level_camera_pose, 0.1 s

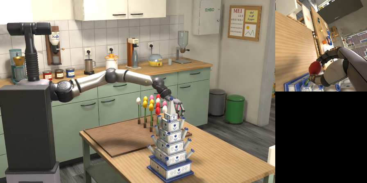R 203 605 1580, 2 96 -26, 90 -14 -42, 32, tips 13 16 104, 20 60 105, 5 61 105, -8 35 49. Base. Camera 833, 0 28 96, 100 1 0
R551651645502596474590486458032t500500500i500500500m500500500r500500500 B500500500

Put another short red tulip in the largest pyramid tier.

R551645652502597474590487458049t500493500i500510500m500509500r500499504
